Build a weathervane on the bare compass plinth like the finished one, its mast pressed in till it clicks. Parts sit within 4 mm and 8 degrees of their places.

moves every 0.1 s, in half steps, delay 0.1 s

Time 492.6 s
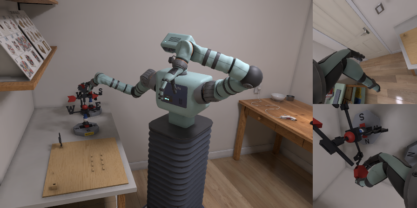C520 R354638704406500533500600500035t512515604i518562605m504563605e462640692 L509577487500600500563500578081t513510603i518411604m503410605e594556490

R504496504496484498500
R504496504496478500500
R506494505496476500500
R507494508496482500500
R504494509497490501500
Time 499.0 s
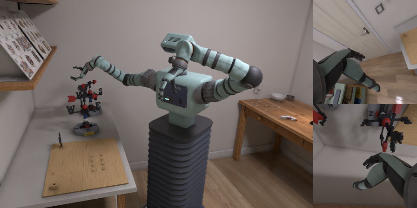C520 R354598656404499529485588455056t513505604i518573605m503573605e442616692 L509577487500600500563500578081t513510603i518411604m503410605e594556490

R498486438471516512500
R500498437471518512500
R501512440470518510500
R504524444470518510500e477512475
R506532449472520511500
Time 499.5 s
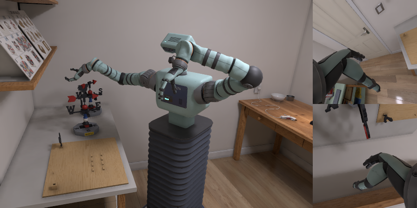C520 R353600640411499546467570437056t513505604i518573605m503573605e434615686 L509577487500600500563500578081t513510603i518411604m503410605e594556490

R506536452472520511500
R506536454473522509500
R506536454474522507500
R506536454474524507500
R508536453473524504500
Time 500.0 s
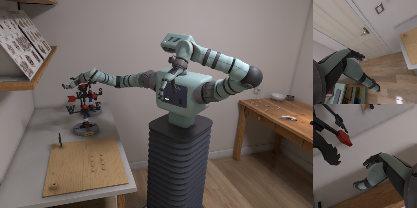C520 R354610628422504562449552432056t513505604i518573605m503573605e429618679 L509577487500600500563500578081t513510603i518411604m503410605e594556490

R506534452473524504500
R505534451474524503500
R506532449475524501500
R504528448475526501500
R502526447475526501500
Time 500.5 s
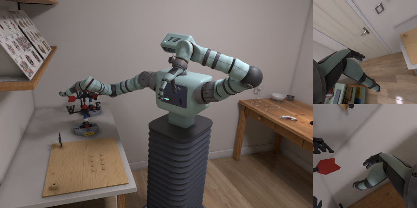C520 R355621613441521578429532437056t513505604i518573605m503573605e421632655 L509577487500600500563500578081t513510603i518411604m503410605e594556490

R500526446476524499500
R500524446474524498500
R498524445473524495500
R497526445473522495500
R496528446473520495500
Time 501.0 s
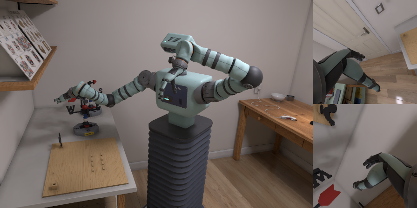C520 R354630598461542582416520449056t513505604i518573605m503573605e421640630 L509577487500600500563500578081t513510603i518411604m503410605e594556491

R493534452472520493500
R493540456471520492500
R495546462470518494500
R495552466470516494500
R495558475471516492500
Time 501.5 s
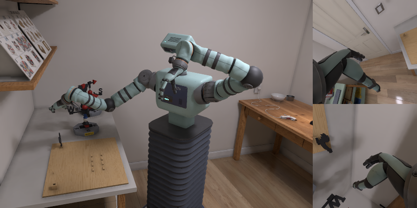C520 R353644586479566573409514461056t513505604i518573605m503573605e423641616 L509577487500600500563500578081t513510603i518411604m503410605e594556491

R497562480468514493500
R496568485468512493500
R496570491468512493500e507512513
R497566496470510494500
R500560500475508496500
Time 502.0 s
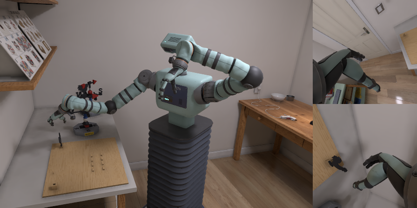C520 R352661581492584554405511469056t513505604i518573605m503573605e425644615 L509577487500600500563500578081t513510603i518411604m503410605e594556491

R502550501481504497500
R501536503487502498500
R501516503494502499500
R502502501
hold
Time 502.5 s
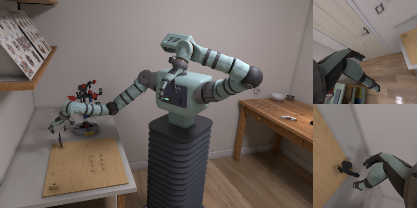C520 R352672581496590544405509471056t513505604i518573605m503573605e427647619 L509577487500600500563500578081t513510603i518411604m503410605e594556491

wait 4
R501498503
hold
hold
hold
R504504502498500499500t500506500i500494500m500494500
R504514502t500511500i500488500m500489500
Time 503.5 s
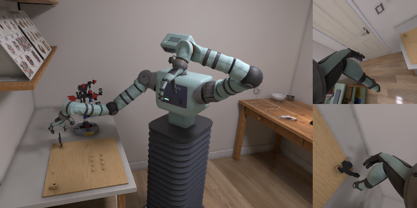C520 R351673581496590544405509471056t513505604i518573605m503573605e427647619 L509577487500600500563500578081t513510603i518411604m503410605e594556491

R502518501t500512500i500488500m500488500
R502518501t500511500i500488500m500488500
R504518502t500510500i500495500m500495500
R504520500t500503500i500495500m500494500
R503520499t500503500i500497500
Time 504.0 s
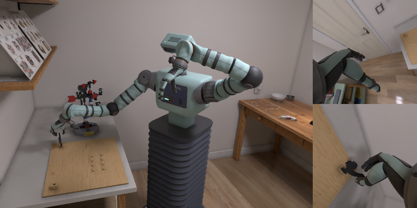C520 R352679581496590543405510471026t513520605i518558605m503559605e428648620 L509577487500600500563500578081t513510603i518411604m503410605e594556491

R502518501i500498500m500499500
R502518501t501508498i500495499m500498499
R502518501t500501500i500499500m500499500
R502518501t500507498i500495499m500496499
R502518501t499499500i500501500m501500500
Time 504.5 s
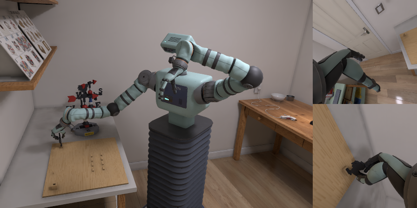C520 R352685581496590543405510471018t513524604i518554605m503555605e429649620 L509577487500600500563500578081t513510603i518411604m503410605e594556491

R504518502t500499500m500501500
R504514502
R502506501
R502500501
hold
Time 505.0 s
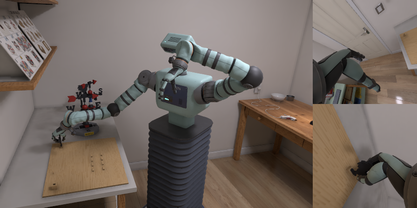C520 R352689581496590543405510471019t513524604i518555605m503555605e429650620 L509577487500600500563500578081t513510603i518411604m503410605e594556491

hold
Rt500503500i500496500m500495500
hold
Rm500495500
Rt500503500i500496500m500495500
Ri500496500m500495500
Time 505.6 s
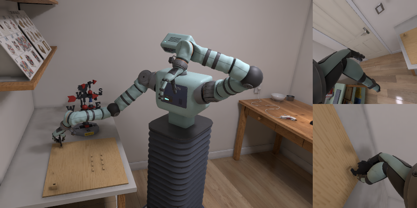C520 R352689581496590543405510471012t513526604i518551605m503551605e429650620 L509577487500600500563500578081t513510603i518411604m503410605e594556491

Rt500503500i500496500m500495500
Rt500503501i500496500m500495500
Ri500496500m500495500
Rt500504500i500496500
Rt500505498m500498499
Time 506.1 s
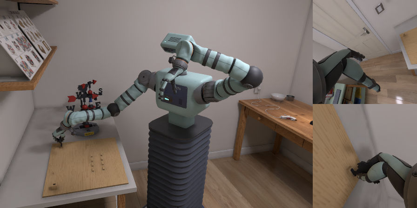C520 R352689580496590543405510471003t513529605i518545605m503544606e429650620 L509577487500600500563500578081t513510603i518411604m503410605e594556491

Rt501515494i499493496m501496497
Rt502524489i499487493m501493495
R502488501t503526488i499485492m501491495
R502470501
R501450503
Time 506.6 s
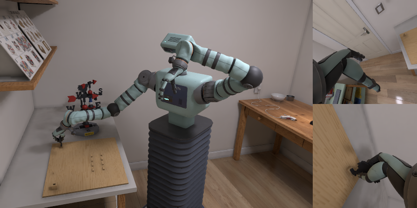C520 R352688581496590543405510471000t513532604i518544605m504544605e429650620 L509577487500600500563500578081t513510603i518411604m503410605e594556491

R501430503
R502412505m500491495e486484497
R501398512
R499392520501500498500
R501392525
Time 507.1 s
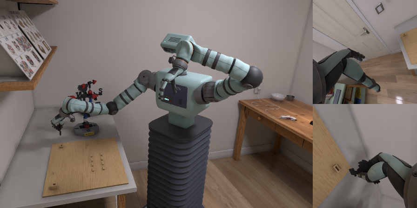C520 R352666582496590543405509471000t514532604i516544605m504543605e427647620 L509577487500600500563500578081t513510603i518411604m503410605e594556491

R502394532
R500394540
R499400551501500503500
R499406560500502504500e482474504
R501412570498506508500e483476512
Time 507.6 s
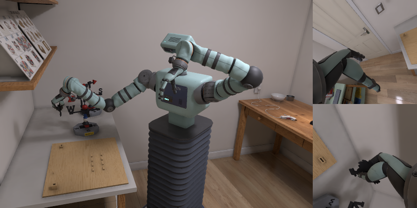C520 R351638593495591542405508471000t514532604i516544605m504543605e422641616 L509577487500600500563500578081t513510603i518411604m503410605e594556491

R503420578496508512500e486484520
R502426584495508515500
R504434589495510515500
R505438592495512515500
R506442595496512516500
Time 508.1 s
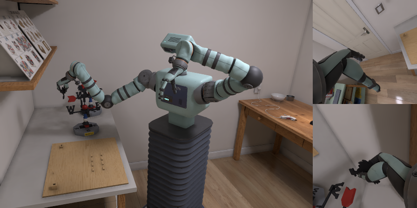C520 R351618615487592538403495478000t514532604i516544605m504543605e419637622 L509577487500600500563500578081t513510603i518411604m503410605e594556491

R508446596496512516500
R510450599497514514500t502523489i500484492e493488553
R512452600498514513500
R512456600499514511500
R514464601500516509500i499485493
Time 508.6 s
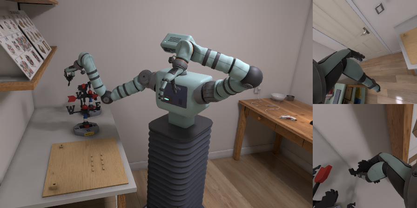C520 R354604645479590537402480492000t514532604i518544605m504543605e417633637 L509577487500600500563500578081t513510603i518411604m503410605e594556490

R515470604501516507500
R514478606503516504500e505488561
R514486606502516501500i501483491e509488563
R513494607501516498500e513490558
R511500606502516496500e516490557
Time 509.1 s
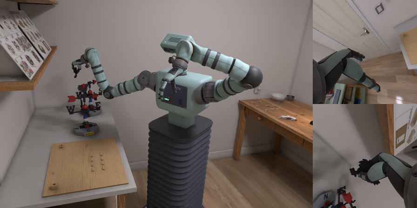C520 R357600675482590540403478506000t514532604i516544605m504543605e419629653 L509577487500600500563500578081t513510603i518411604m503410605e594556490

R511508606501516494500e518490558
R511514606500516491500t500523489i499485493
R508520605501516489500
R508526605501516489500
R508532603502516487500
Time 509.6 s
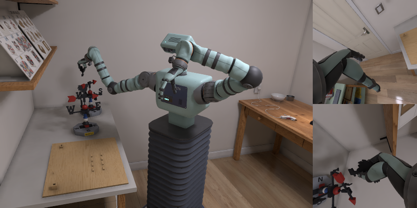C520 R359604701494591541403485519000t514532604i519544605m505544605e423626665 L509577487500600500563500578081t513510603i518411604m503410605e594557490

R507538602500514487500
R505542592500512487500i497487493m500490494
R504542581500510487500
R504542563498508490500
R503538538499506493500t501523489i495491496m497486493
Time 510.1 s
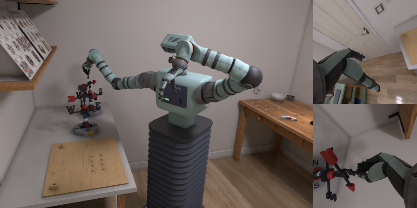C520 R361616727511591539405499531000t513532604i522542604m508545606e429620678 L509577487500600500563500578081t513510603i518411604m503410605e594557490

R504528518
R504512506t503523489
Rt504523489i498486493m501491495
Ri499483492m502494497
hold
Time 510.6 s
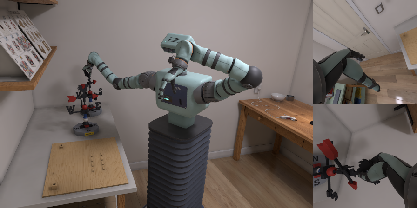C520 R361621730514591539405500532000t514532604i517545605m502542605e430621679 L509577487500600500563500578081t513510603i518411604m503410605e594557490

hold
Rt502523489m501493495
R504496500
hold
hold
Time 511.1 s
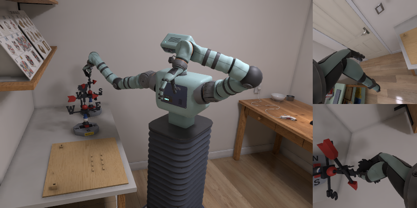C520 R361621730514591540405500532000t514532604i518545605m503543605e430621679 L509577487500600500563500578081t513510603i518411604m503410605e594557490

R504496497501492503500
R504496496500482504500e513512509
R506498496500478504500
R505498498500478504500
hold
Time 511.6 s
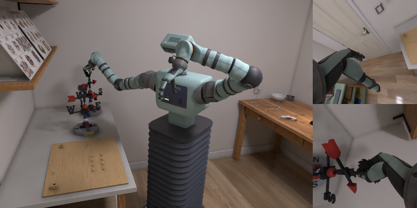C520 R361621729506591541402498519000t514532604i518545605m503543605e432623680 L509577487500600500563500578081t513510603i518411604m503410605e594557490

R503496499499496502500
hold
hold
R504500500498500499500t501523489
R504504502
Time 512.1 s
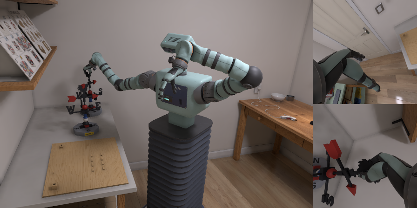C520 R361621729503591541401497516000t514532604i518545605m503543605e433624680 L509577487500600500563500578081t513510603i518411604m503410605e594557490

R504504502
R504502502
hold
R503498499
hold
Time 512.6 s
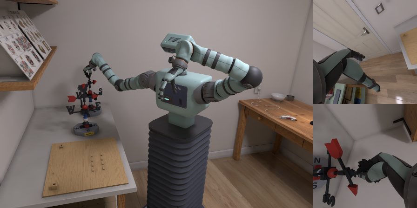C520 R361622729504591540401497516000t513532604i518545605m503543605e433625680 L509577487500600500563500578081t513510603i518411604m503410605e594557490

R504498500
hold
hold
R504498502
hold
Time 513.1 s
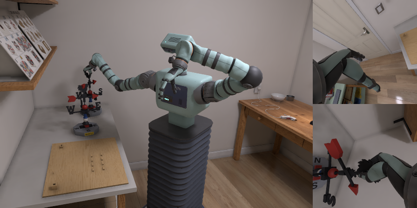C520 R361623729504591540401497516000t513532604i518545605m503543605e433625680 L509577487500600500563500578081t513510603i518411604m503410605e594557490

hold
R503498499
hold
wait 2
R504500500499498502500
R504504500
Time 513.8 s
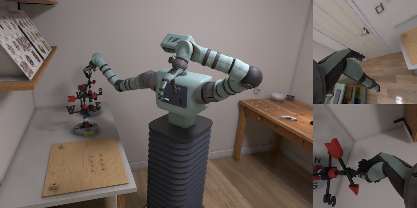C520 R361623729503591540401497515000t513532604i518545605m503543605e433626680 L509577487500600500563500578081t513510603i518411604m503410605e594557490

R504506502499500502500
R504506502
R504502500501500503500
hold
hold
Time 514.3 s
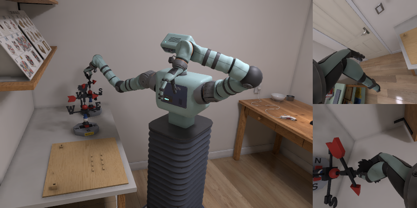C520 R361625729502592540401495515000t513532604i518545605m503543605e434627680 L509577487500600500563500578081t513510603i518411604m503410605e594557490

hold
R502498501500494500500
R503496499500488500500
R504496500500480500500
R505498503500474500500t501522490i498483491
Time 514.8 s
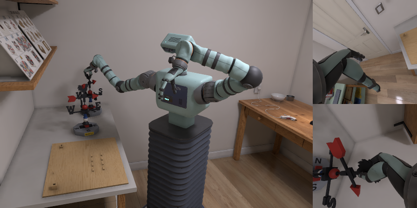C520 R361625729499591541400495508000t513532604i518545605m503543605e435627681 L509577487500600500563500578081t513510603i518411604m503410605e594557490

R506496501499470502500
R504496500499468502500
R504498500500468500500
R506496501498466499500
R505496503500466500500
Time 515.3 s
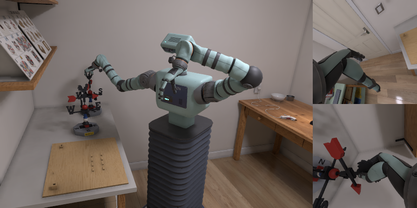C520 R361625729486592537403495476000t512532604i519544605m503544605e436625684 L509577487500600500563500578081t513510603i518411604m503410605e594557490

R504498502500466500500
R504496500500466500500
R504496500500468500500
R505496503500468500500
R505498503500468500500
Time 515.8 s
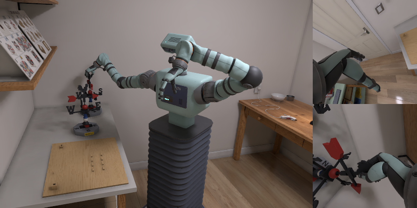C520 R361625729475592531416495446000t512532604i519543605m503544605e436619686 L509577487500600500563500578081t513510603i518411604m503410605e594557490

R504496500500472500500
R504496500500476500500
R504498502500480500500t503523489i498485492
R504498502500484500500
R504496500500488500500
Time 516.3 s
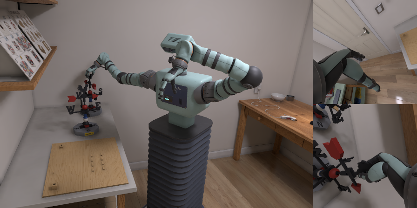C520 R362625729468592525430495429000t512532604i517544605m503544605e436611688 L509577487500600500563500578081t513510603i518411604m503410605e594557490

R503496499500492500500i499484491m501492496
R502496501500494500500
hold
hold
R504498500500500500500
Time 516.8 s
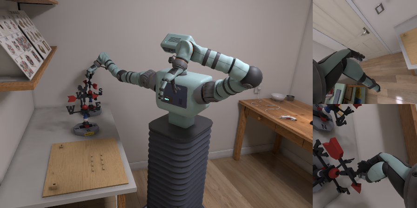C520 R361625729467592523433495426000t512532604i519543604m502544605e436609689 L509577487500600500563500578081t513510603i518411604m503410605e594557490

hold
hold
R503496499500504500500
R503496499500506500500
R503496499500508500500
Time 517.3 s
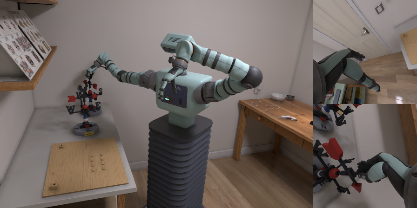C520 R362625729468592524432495427000t512532604i519543604m502544605e436609689 L509577487500600500563500578081t513510603i518411604m503410605e594557490

R503496499500510500500
R503498499500508500500
R503496499500506500500
R503496499500506500500
hold
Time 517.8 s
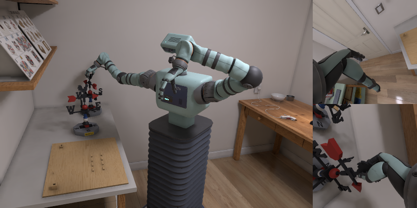C520 R362625729470592526427495432000t512532604i519543604m502544605e436613688 L509577487500600500563500578081t513510603i518411604m503410605e594557490

hold
R504498500500502500500
R504498500500504500500
R503496499499506502500
hold
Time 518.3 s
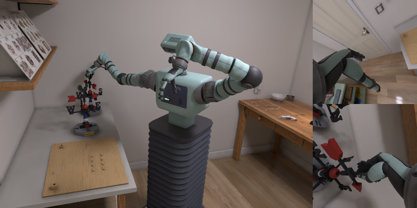C520 R362625729470592527425495434000t512532604i519543604m502544605e436614688 L509577487500600500563500578081t513510603i518411604m503410605e594557490

R502496501500502500500t504524489m502491496
hold
hold
hold
hold
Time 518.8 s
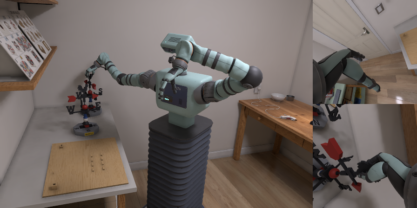C520 R361625729471592527424495436000t513531604i519543604m502543605e436615688 L509577487500600500563500578081t513510603i518411604m503410605e594557490

Rt503519492i498488494m502493496
Rt501506498i499496498m501498499
Rt500499500i500501500m500501500
Rt500499500i499502500
Rt500499500i500502500m499502500
Rt500498500i500502500m499502500
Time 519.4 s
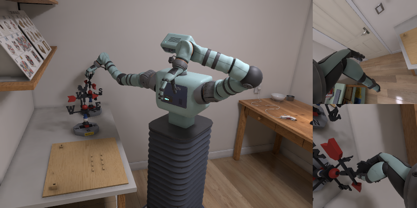C520 R361625729471592527424495436003t513529604i519545604m502545605e436615688 L509577487500600500563500578081t513510603i518411604m503410605e594557490

Rt500495500i500506500m499508500
Rt500493500i499508501m500510500
Rt500496500m501508500
Ri499505501m502504500
R505494498
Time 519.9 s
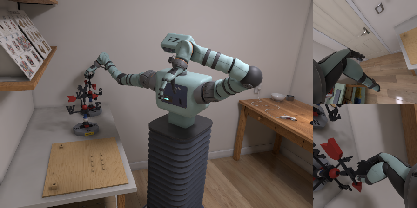C520 R361625729471592527424495436018t513523604i518553605m502555605e436615688 L509577487500600500563500578081t513510603i518411604m503410605e594557490

R509480496
R514462489
R519446485
R522436482
R522428484
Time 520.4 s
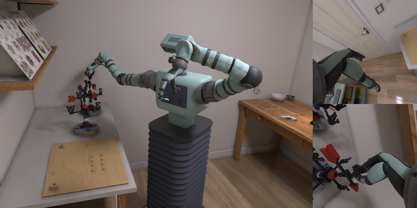C520 R364616727471592527424495436019t513523604i518555606m503555605e436613688 L509577487500600500563500578081t513510603i518411604m503410605e594557490

R518424487
R513418488e488446501
R511416492
R510416494
R510420494
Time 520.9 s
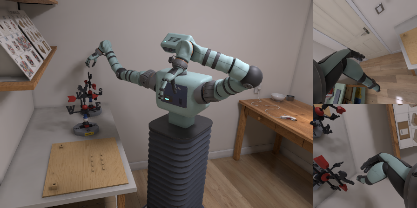C520 R368595724471592527424495436019t513523604i518555606m503555605e434599688 L509577487500600500563500578081t513510603i518411604m503410605e594557490

R510432494
R507452495
R504474497
hold
hold
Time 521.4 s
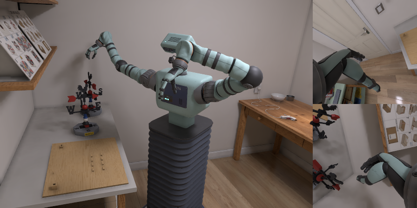C520 R369583722471592527424495436019t513523604i518555606m503555605e434590687 L509577487500600500563500578081t513510603i518411604m503410605e594557490

hold
hold
hold
R504496500
hold
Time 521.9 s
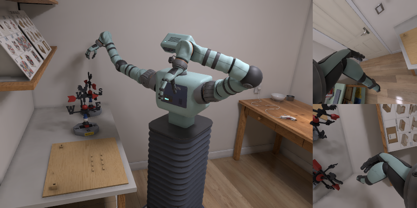C520 R369583722471592527424495436019t513523604i518555606m503555605e434590687 L509577487500600500563500578081t513510603i518411604m503410605e594557490

hold
hold
hold
hold
hold
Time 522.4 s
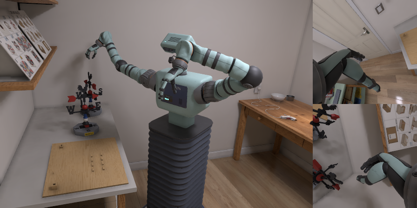C520 R369583722471592527424495436019t513523604i518555606m503555605e434590687 L509577487500600500563500578081t513510603i518411604m503410605e594557490

done
